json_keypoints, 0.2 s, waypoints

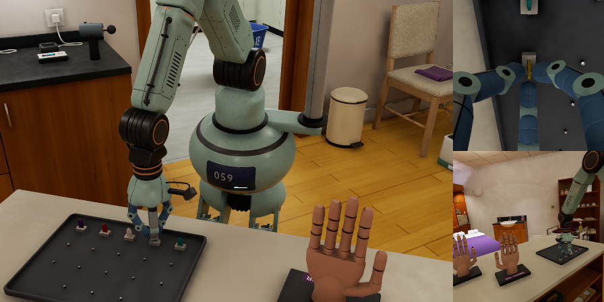R 443 -84 39, 0 0 -100, 87 -50 0, 9, tips 0 -12 147, 11 6 147, -11 7 147. Base. Camera 1192 267 684, -85 -21 -48, -25 97 1
{"arm": {"points": [442.6, -83.7, 158.6, 430.2, -76.4, 38.6, 455.5, -91.0, 38.6], "thumb": [0.0, -12.4, 146.6], "index": [10.6, 6.1, 147.0], "middle": [-11.3, 6.6, 146.9]}, "base": [0.0, 0.0, 0.000]}

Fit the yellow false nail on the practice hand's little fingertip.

{"arm": {"points": [442.6, -83.7, 158.6, 434.1, -78.7, 38.6, 451.5, -88.7, 38.6], "thumb": [0.0, -7.4, 146.6], "index": [5.6, 3.1, 147.0], "middle": [-6.3, 3.6, 146.9]}, "base": [0.0, -0.2, 0.000]}
